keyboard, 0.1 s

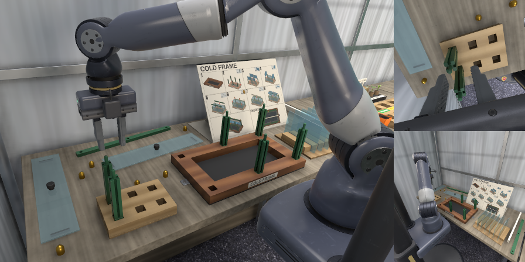R -173 308 520, 1 100 0, 86 -1 51, 35. Base. Camera 504, 3 46 89, 100 -6 0

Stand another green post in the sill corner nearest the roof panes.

> a4 f3 s2
